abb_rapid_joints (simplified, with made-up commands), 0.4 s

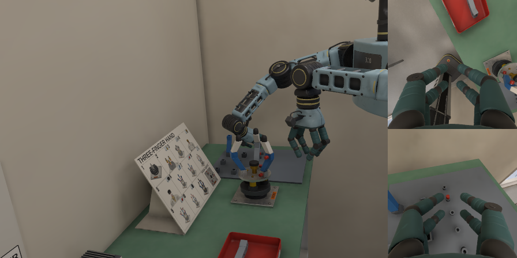R joints 80 24 -122 56 88 -103 -110, 450 -353 111, -49 -59 -64, -79 61 5, 28, tips 19 -23 131, 19 22 131, -19 23 131, -19 -23 131. L joints 98 71 -93 127 -85 92 5, 384 250 290, 0 0 -100, 64 -77 0, 17, tips 19 17 131, 19 -16 131, -19 -16 131, -19 16 131. Torso joints 845. Base. Camera 656 1178 674, 5 -96 -29, -100 -2 -10
T_ROB_R: MoveAbsJ [79.8,24.1,-122.1,55.8,87.9,-102.8,-110.3], v10, fine, tool0;
T_ROB_R: g_MoveTo 28.3;
T_ROB_R: Set_thumb [18.6,-22.5,131.1];
T_ROB_R: Set_index [18.6,21.9,131.2];
T_ROB_R: Set_middle [-18.6,22.9,130.8];
T_ROB_R: Set_ring [-18.6,-22.7,130.6];
T_ROB_L: MoveAbsJ [97.6,70.9,-92.6,126.7,-85.3,91.9,5.5], v10, fine, tool0;
T_ROB_L: g_MoveTo 16.6;
T_ROB_L: Set_thumb [18.6,16.6,130.7];
T_ROB_L: Set_index [18.6,-16.3,131.2];
T_ROB_L: Set_middle [-18.6,-15.9,130.7];
T_ROB_L: Set_ring [-18.6,16.2,131.4];
Set_torso [845.0];
Set_base [0.0,0.0,0.0];

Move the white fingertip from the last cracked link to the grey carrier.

T_ROB_R: MoveAbsJ [94.3,33.1,-113.1,80.4,94.9,-101.8,-106.2], v300, fine, tool0;
T_ROB_R: g_MoveTo 28.7;
T_ROB_R: Set_thumb [18.6,-22.2,131.1];
T_ROB_R: Set_middle [-18.6,23.9,131.5];
T_ROB_R: Set_ring [-18.6,-22.8,130.6];
T_ROB_L: g_MoveTo 16.5;
T_ROB_L: Set_thumb [18.6,16.6,130.5];
T_ROB_L: Set_index [18.6,-16.0,130.6];
T_ROB_L: Set_middle [-18.6,-16.8,130.9];
T_ROB_L: Set_ring [-18.6,16.1,131.5];
